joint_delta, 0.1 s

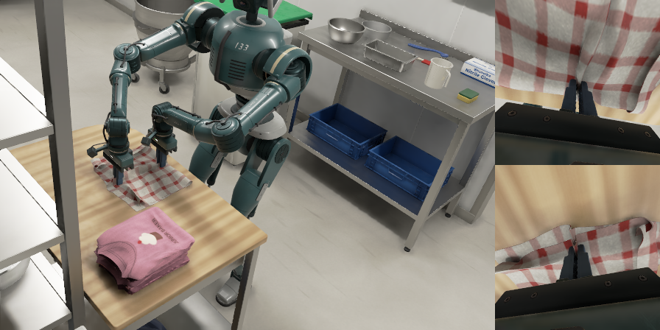R joints 76 7 -102 60 84 -71 -124, 529 -28 814, 1 0 -100, -1 -100 0, 3. L joints 70 10 -101 96 69 -78 91, 351 -31 814, -1 0 -100, 0 -100 0, 7. Torso joints 424. Base. Camera 1255 1126 1892, -62 -52 -58, -71 69 14

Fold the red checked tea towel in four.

R502503501506501498502497 L501500501502503498501501
